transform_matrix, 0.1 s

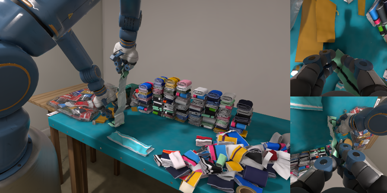R 599 -38 1051, 35 32 -88, 5 93 36, 0, tips 0 0 113, 22 5 118, -22 3 117. L 629 50 819, 41 -22 -89, 53 -73 42, 8, tips 0 16 116, 15 -15 118, -15 -15 118. Camera -112 -516 1231, 83 44 -33, 48 -88 5
right matrix: -0.937 0.047 0.346 0.599 0.166 0.932 0.323 -0.038 -0.307 0.360 -0.881 1.051; gripper: 0.000; thumb: 0.000 0.000 0.113; index: 0.022 0.005 0.118; middle: -0.022 0.003 0.117
left matrix: 0.742 0.534 0.406 0.629 0.646 -0.732 -0.218 0.050 0.180 0.424 -0.888 0.819; gripper: 0.008; thumb: 0.000 0.016 0.116; index: 0.015 -0.015 0.118; middle: -0.015 -0.015 0.118

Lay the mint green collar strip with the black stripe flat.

right thumb: 0.000 0.013 0.101; index: 0.015 -0.009 0.109; middle: -0.015 -0.009 0.109
left gripper: 0.009; index: 0.015 -0.016 0.118; middle: -0.015 -0.016 0.118
